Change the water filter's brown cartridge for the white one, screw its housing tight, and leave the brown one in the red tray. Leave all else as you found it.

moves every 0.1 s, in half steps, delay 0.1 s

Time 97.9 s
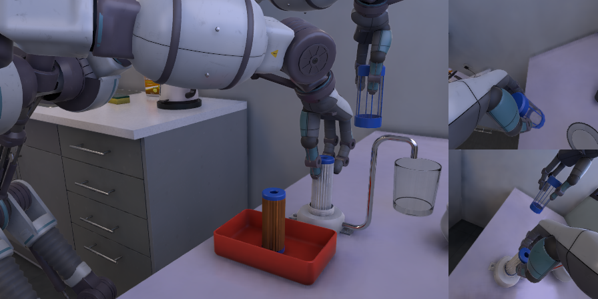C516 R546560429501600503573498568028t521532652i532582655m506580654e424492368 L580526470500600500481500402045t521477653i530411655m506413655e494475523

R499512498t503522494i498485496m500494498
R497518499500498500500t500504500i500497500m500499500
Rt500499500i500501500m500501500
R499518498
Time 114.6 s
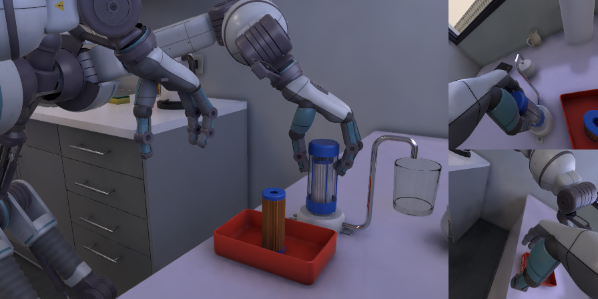C516 R477543416500600500573500569085t521505654i530611655m506611655e359492345 L546559429500600502404500527044t521475653i530408654m505411655e506492550

L497498499496584502500e511540558
L497496499496578502500
L497496499497572503500
L499496498499570503500e508548510
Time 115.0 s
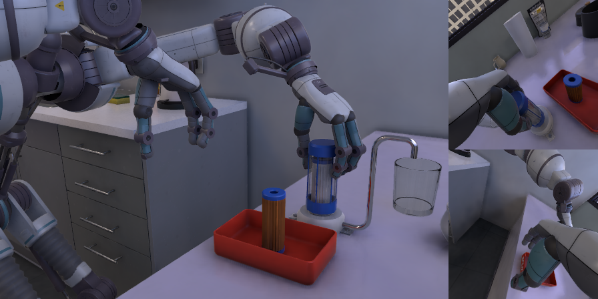C516 R477543416500600500573500569085t521505654i530611655m506611655e359492345 L546559429501600501439500579044t521475653i530408655m505411655e508500562

L499498498498570501500
L497498499498570501500
L498498501499572503500
L497498499501576502500t504467491i500523494m501512496e504550451
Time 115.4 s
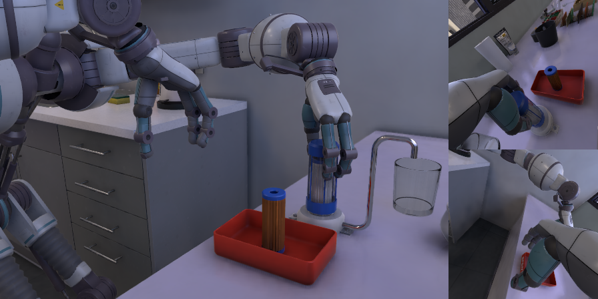C516 R476543416500600500573500569085t521505654i530611655m506611655e359492345 L546559429501600500485500599044t521475653i530408655m505411655e510511562

L497498499500570500500t502485497i500511498m500505498
L497498499500560500500t501500500i499500500m500499500
L498498501500538500500t500501500i499499500e498508458
Li500499500m500499500
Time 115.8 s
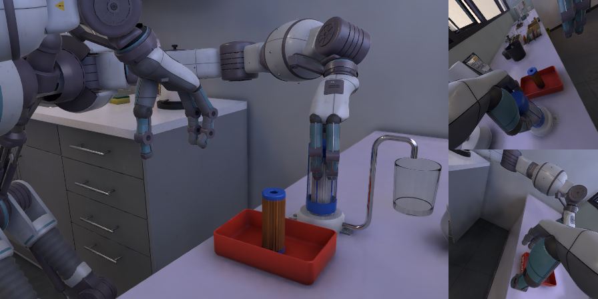C516 R477543416500600500573500569085t521505654i530611655m506611655e359492345 L546559428500600500534500594047t521477653i530408655m505411655e511520552

Lt500499500i500499500m500499500
Lt500500499i500498500m500498500
Lt500504500i500494500m500493500
L500502500500496500500t501508500i500492500m501489500
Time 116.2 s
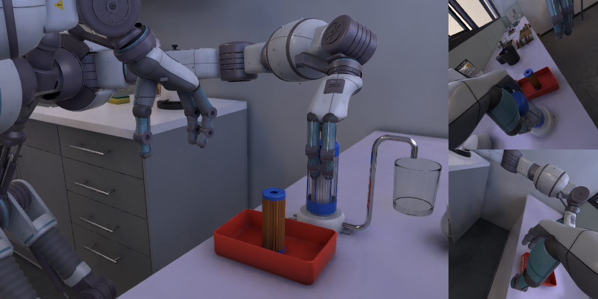C516 R476543416500600500573500569085t521505654i530611655m506611655e359492345 L545559429500600500540500592050t521478653i529406655m505409655e510519550

L500500500500480500500t500509501i500490500m501489500
L501500502500460500500t500507500
L499498503500440500500i500497500e502468553
L499498503500426500500i500501500
